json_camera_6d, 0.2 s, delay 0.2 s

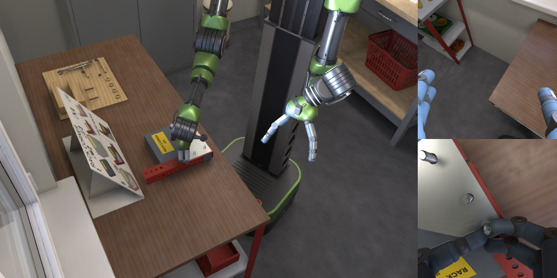R -96 69 1502, -5 68 74, 7 74 -67, 0, tips 0 -9 129, 12 12 131, -12 3 128. L 233 24 1152, -30 94 17, -85 -34 40, 126, tips 0 75 145, 12 -74 147, -12 -74 147. Base. Camera 1229, 4 -67 -74
{"right": {"position": [-0.096, 0.069, 1.502], "rotation": [0.996, -0.023, 0.085, 0.075, 0.737, -0.672], "gripper": 0.000, "thumb": [0.000, -0.009, 0.129], "index": [0.012, 0.012, 0.131], "middle": [-0.012, 0.003, 0.128]}, "left": {"position": [0.233, 0.024, 1.152], "rotation": [-0.436, 0.023, -0.900, -0.849, -0.343, 0.402], "gripper": 0.126, "thumb": [0.000, 0.075, 0.145], "index": [0.012, -0.074, 0.147], "middle": [-0.012, -0.074, 0.147]}, "base": [0.000, 0.000, 0.000]}

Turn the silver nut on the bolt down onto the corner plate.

{"right": {"position": [-0.094, 0.065, 1.505], "rotation": [0.616, 0.601, -0.509, -0.786, 0.436, -0.437], "gripper": 0.000, "thumb": [0.000, -0.002, 0.125], "index": [0.012, 0.004, 0.127], "middle": [-0.012, 0.002, 0.127]}, "left": {"position": [0.233, 0.024, 1.152], "rotation": [-0.436, 0.023, -0.900, -0.849, -0.343, 0.402], "gripper": 0.126, "thumb": [0.000, 0.075, 0.145], "index": [0.012, -0.074, 0.147], "middle": [-0.012, -0.074, 0.147]}, "base": [0.000, 0.000, 0.000]}
